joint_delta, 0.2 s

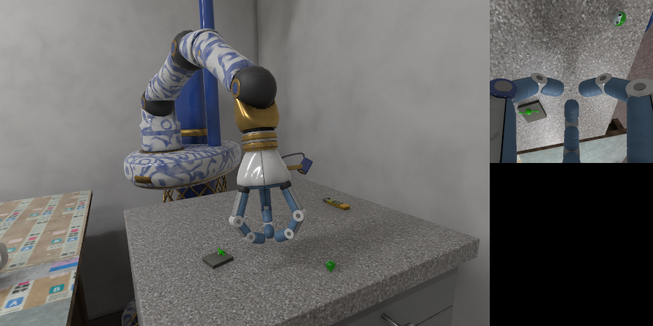R joints -53 64 -7 53 5 51 31, 499 511 45, 16 13 -98, 94 29 19, 20, tips 0 -18 133, 16 9 133, -15 9 133. Torso joints 529. Camera 919 624 264, -92 -33 -20, -33 94 -4

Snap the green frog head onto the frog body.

R497510535482445470326499i499500500m500500500
